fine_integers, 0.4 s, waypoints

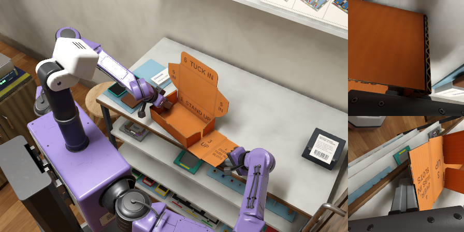R 500 -213 26, -2 64 -77, -2 76 64, 0. L 508 156 30, 61 -4 -79, -4 100 -8, 13. Base. Camera -91 -623 1131, 40 49 -77, 77 -63 0
50036,-21312,2559,417,-29398,-10721,0,50790,15578,2977,-764,24903,-817,1301,0,0,0

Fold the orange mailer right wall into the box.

50171,-16020,8868,379,-29455,-10737,4000,50833,15312,2967,-505,24914,-47,360,4,0,0
